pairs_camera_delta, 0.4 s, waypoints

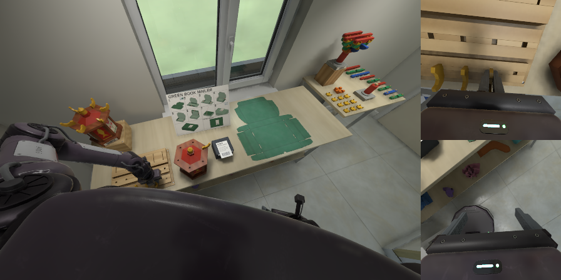R 293 315 609, 7 21 98, 97 19 -11, 110. L -324 247 837, 0 52 85, 95 -26 15, 7. Base. Camera 872, 0 -52 -85

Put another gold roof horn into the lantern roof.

R: position x=+0 y=+0 z=+0 | L: position x=+27 y=-65 z=-93 rotation rx=+0.2 ry=-2.0 rz=-3.0 grip=-7 | base forward=+0 left=+0 turn_left=+0.0
